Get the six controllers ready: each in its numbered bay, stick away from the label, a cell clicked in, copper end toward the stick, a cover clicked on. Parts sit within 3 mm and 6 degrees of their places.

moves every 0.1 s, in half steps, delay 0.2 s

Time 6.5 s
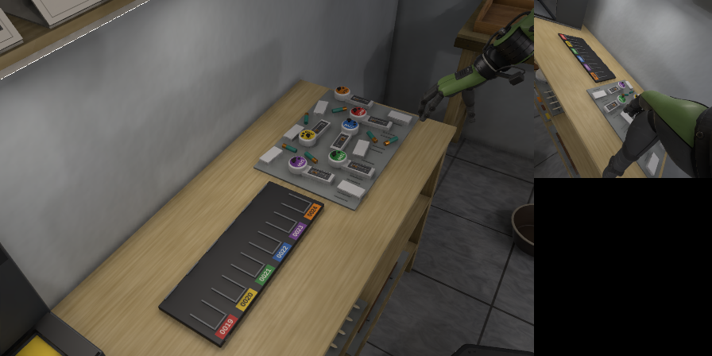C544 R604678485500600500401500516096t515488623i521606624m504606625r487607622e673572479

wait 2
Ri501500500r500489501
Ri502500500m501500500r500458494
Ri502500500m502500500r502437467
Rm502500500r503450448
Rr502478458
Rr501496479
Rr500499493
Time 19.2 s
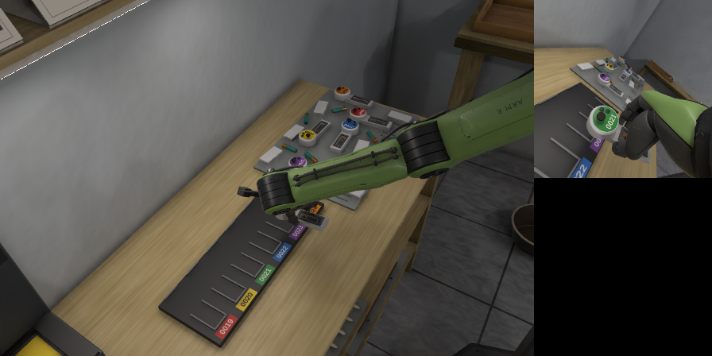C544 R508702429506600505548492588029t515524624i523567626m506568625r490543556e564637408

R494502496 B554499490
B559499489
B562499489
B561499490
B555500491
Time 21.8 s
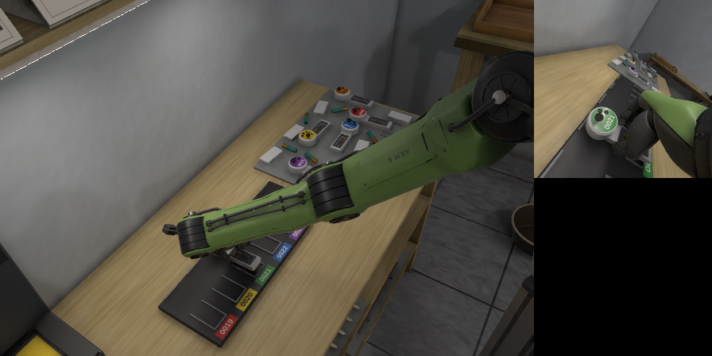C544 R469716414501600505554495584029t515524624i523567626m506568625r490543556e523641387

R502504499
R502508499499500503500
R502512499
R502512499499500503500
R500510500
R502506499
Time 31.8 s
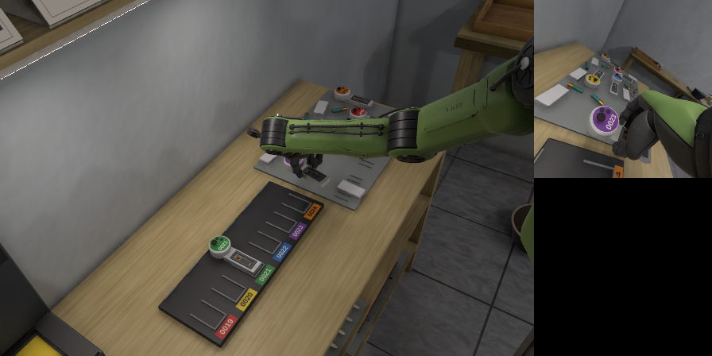C544 R514702468505600504570494571029t515524624i523567626m506568625r490543555e562640422

B500500556
B500500552
B500500538
B500500518
hold
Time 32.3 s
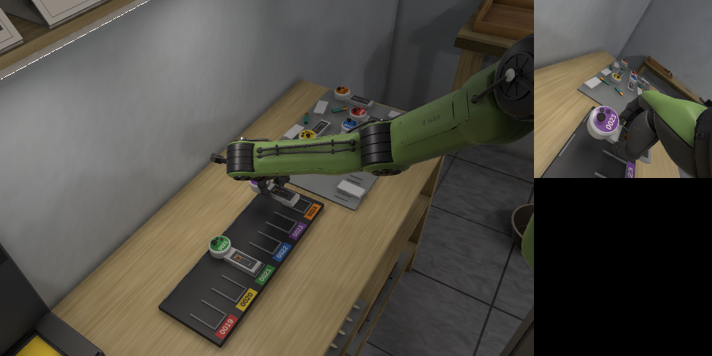C544 R491702449504600505556494583029t515524624i523567626m506568625r490543555e546640413

R501500504
hold
hold
hold
R504508501
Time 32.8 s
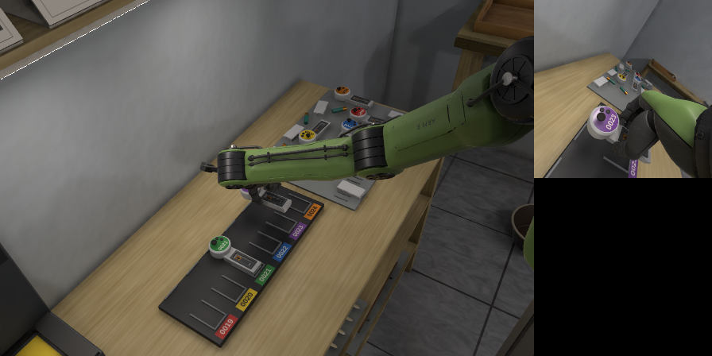C544 R487702446504600505553494584029t515524624i523567626m506568625r490543555e544640411

R507522502499500503500
R507540502498500505500
R507552502498500505500
R506548500498500505500
R502536499498500505500
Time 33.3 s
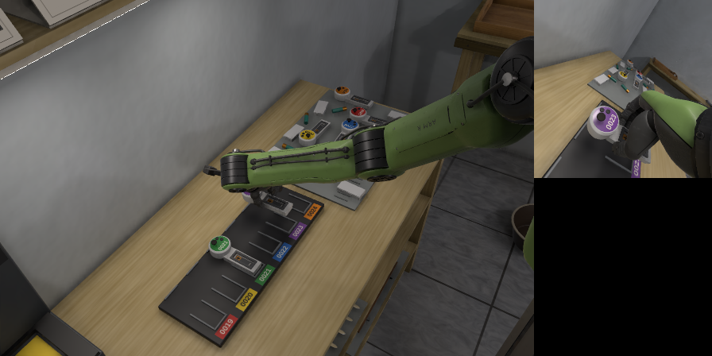C544 R488705446503600505553495584029t515524624i523567626m506568625r490543555e545641410

R500522500
R499510498499500503500
hold
hold
R500500500
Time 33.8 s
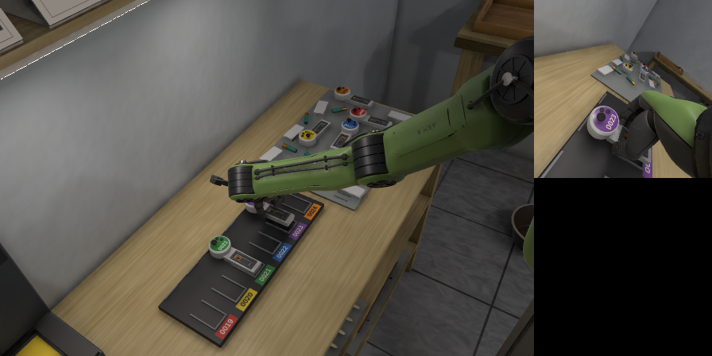C544 R489716447499600502554499584029t515524624i523567626m506568625r490543555e544642408

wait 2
R500500500
R500504500
R502510499498500501500
R501512497
R499512498498500501500
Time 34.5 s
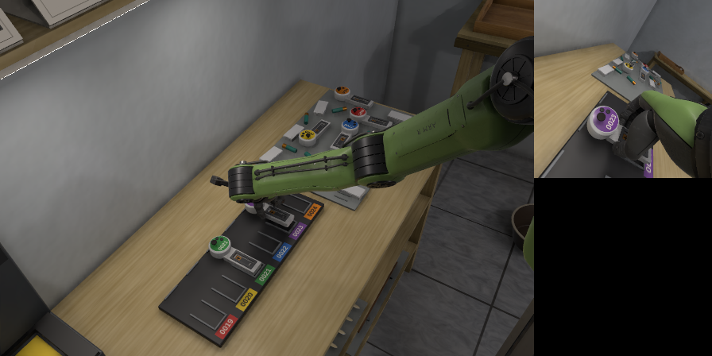C544 R489716447498600502554499584029t515524624i523567626m506568625r490543555e544642408

R500510500
R501508502
R500504500
R500502500500500500500
hold
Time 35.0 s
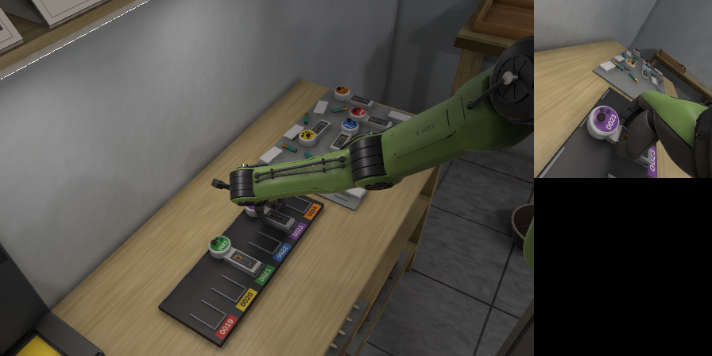C544 R489719447498600501554501584029t515524624i523567626m506567625r490543555e543642407

hold
Rt500511498i499494499m500496499
Rt500501500i500499500m500499500
Rt500499500i500502500m500502500
Rt500498500i500503500m500503500
Rt500497500i500504500m500505500
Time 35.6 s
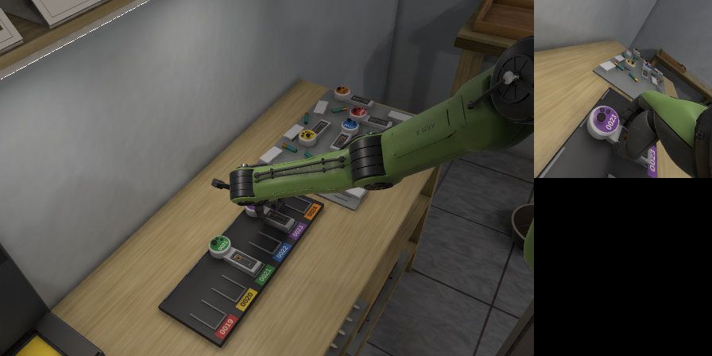C544 R489719447498600501554501584030t515523624i523568626m506567625r490543555e542642406

Rt500494500i500508500m500509501r500499503
Rm500510501r500498506
Rt500497500r500498508
Rm500501500r500498506
Rr500499504
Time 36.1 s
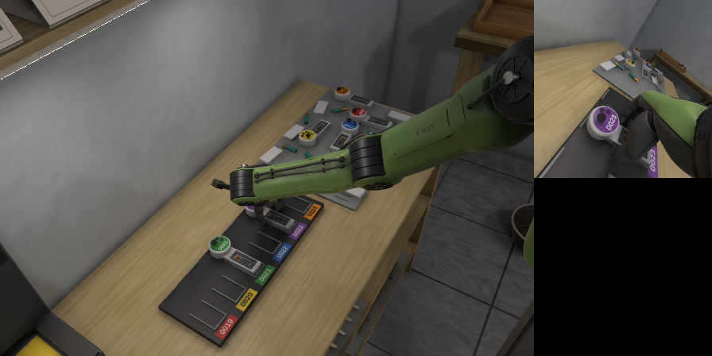C544 R489720447498600501554501584045t515516625i523576626m506576625r490542558e542642406

R499494498r500500502
R499484498502500499500r500500502
R498462501506500498500
R496434499507500495500
R506430517511498496500
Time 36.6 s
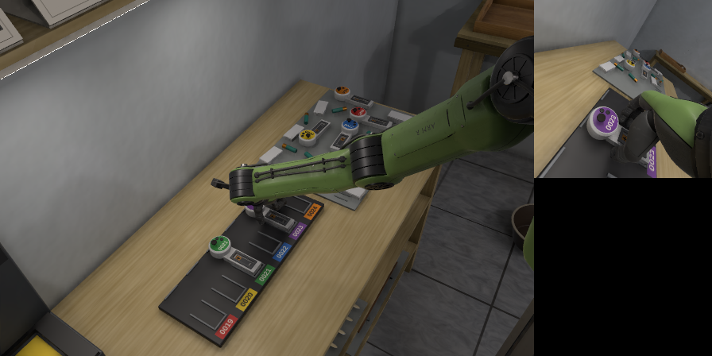C544 R489718446498600501554500584047t514516625i523577626m506577625r490540565e543642407

R527450550516492498500
R544474580522486501500
R554490595523482504500
R559494602523476504500
R559488602524470502500
